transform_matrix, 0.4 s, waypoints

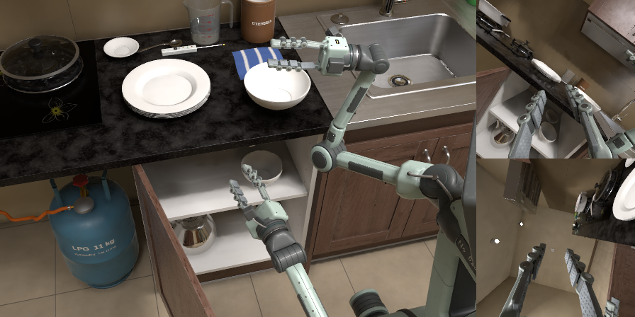R 417 -521 1225, 98 -18 9, 9 -3 -100, 42. L 541 -360 987, 18 -98 2, -64 -10 76, 43. Camera 760 478 1952, -17 -68 -72, -97 24 1
right matrix: -0.182 0.085 0.979 0.417 -0.983 -0.025 -0.181 -0.521 0.009 -0.996 0.089 1.225; gripper: 0.042
left matrix: 0.748 -0.638 0.181 0.541 0.151 -0.103 -0.983 -0.360 0.646 0.763 0.020 0.987; gripper: 0.043

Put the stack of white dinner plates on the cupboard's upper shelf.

right matrix: -0.453 -0.121 0.883 0.501 -0.891 0.106 -0.442 -0.576 -0.040 -0.987 -0.156 1.112
left matrix: 0.931 -0.326 0.163 0.556 0.120 -0.149 -0.982 -0.388 0.344 0.934 -0.100 0.975
